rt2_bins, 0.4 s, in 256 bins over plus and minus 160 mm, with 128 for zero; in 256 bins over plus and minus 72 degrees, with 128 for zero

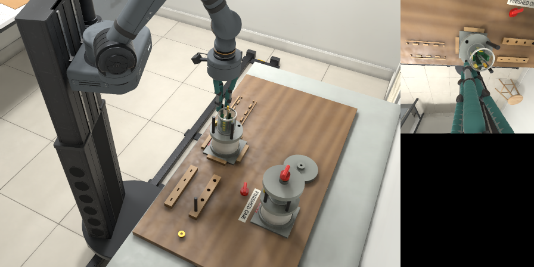R 419 -23 179, 0 0 -100, 45 -89 0, 16. Base. Camera 482 -1013 1070, -9 69 -72, 99 13 0

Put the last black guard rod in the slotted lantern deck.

0 119 120 149 128 128 128 224 128 128 128
